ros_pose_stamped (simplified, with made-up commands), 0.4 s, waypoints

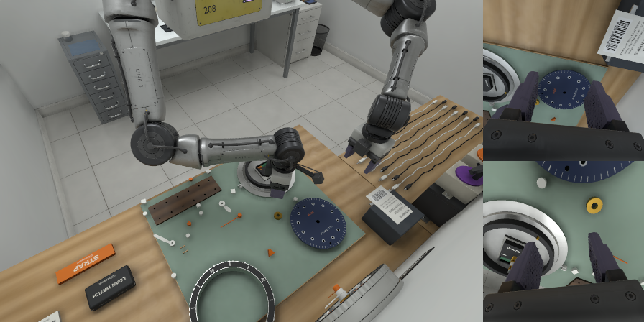R 434 -53 106, 0 0 -100, 67 -74 0, 60. L 537 152 194, 0 0 -100, 100 3 0, 60. Base. Camera 736 -409 756, -52 37 -77, 56 83 2
right_pose: {position: {x: 0.4342, y: -0.0530, z: 0.1055}, orientation: {x: 0.933, y: 0.361, z: -0.003, w: 0.001}}
right_gripper: {position: 0.0598}
left_pose: {position: {x: 0.5367, y: 0.1521, z: 0.1942}, orientation: {x: -0.697, y: -0.717, z: 0.001, w: 0.001}}
left_gripper: {position: 0.0600}
base: {forward: 0.0000, left: 0.0000, turn_left: 0.000}

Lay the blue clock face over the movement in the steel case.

right_pose: {position: {x: 0.5182, y: -0.0846, z: 0.0978}, orientation: {x: 0.811, y: 0.585, z: -0.003, w: -0.001}}
left_pose: {position: {x: 0.5621, y: 0.1226, z: 0.1231}, orientation: {x: -0.703, y: -0.711, z: -0.001, w: 0.000}}
base: {forward: 0.0001, left: 0.0000, turn_left: 0.000}
